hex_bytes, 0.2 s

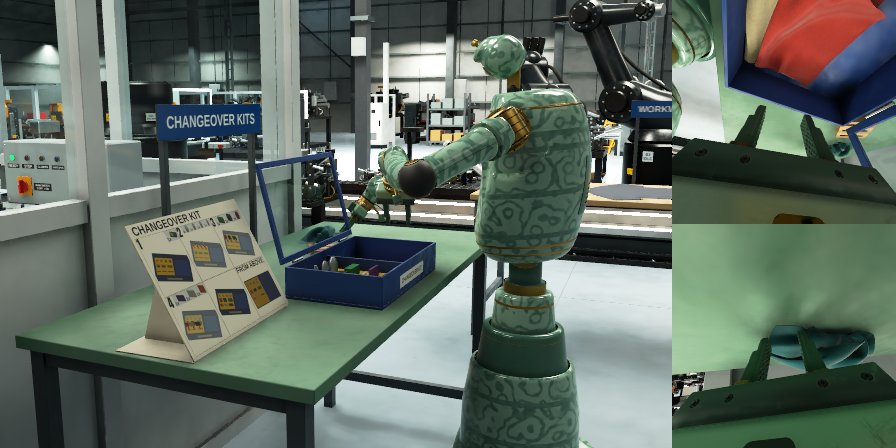R 24 484 2569, -62 79 -1, 2 0 -100, 38. L 184 350 2031, 11 89 44, -97 0 24, 50. Base. Camera 504, 0 17 98, 100 1 0

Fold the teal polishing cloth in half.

81B810816800800800A6F8008008008008008008C4800800800
